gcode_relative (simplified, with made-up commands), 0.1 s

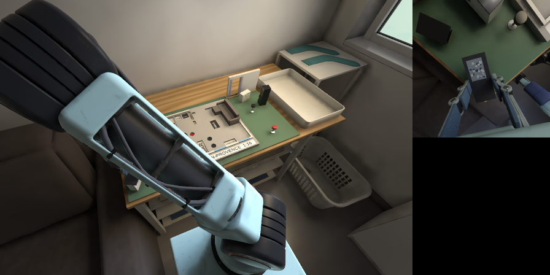R 410 258 84, 0 1 -100, -45 -89 -1, 50. Base. Camera -9 108 730, 58 -22 -78, -36 -93 0

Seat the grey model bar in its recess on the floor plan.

G91 G1 X-0.1 Y-1.6 Z11.0 A0.0 B0.0 C0.3 S40.2
